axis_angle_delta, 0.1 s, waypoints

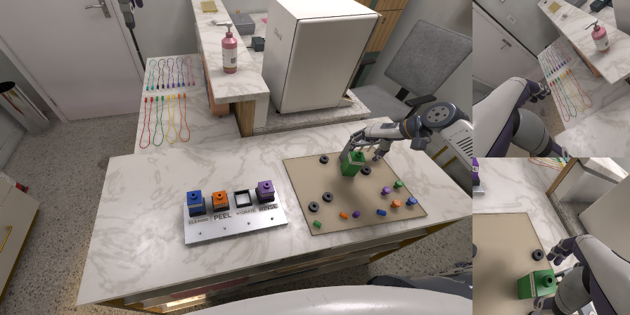R 489 -538 148, 0 0 -100, 81 59 0, 60, tips 15 9 124, 24 85 125, 7 84 125, -10 40 66, -22 39 59. L 620 80 560, 0 0 -100, -100 0 0, 96, tips 15 12 123, 21 -106 124, 4 -106 125, -13 -107 122, -28 -104 102. Base. Camera 125 -16 688, 62 -13 -77, -20 -98 0

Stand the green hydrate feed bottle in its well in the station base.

right position: 0.6 -0.1 0.0; rotation: 0.00 0.00 1.00 10.0; gripper: 6.1; thumb: 0.0 -0.1 0.0; index: 0.0 0.0 0.0; middle: 0.0 0.0 0.0; ring: 0.0 0.0 -0.2; little: 0.1 0.0 -0.2
left position: 0.0 0.0 0.0
base: 0.0 -0.1 0.0
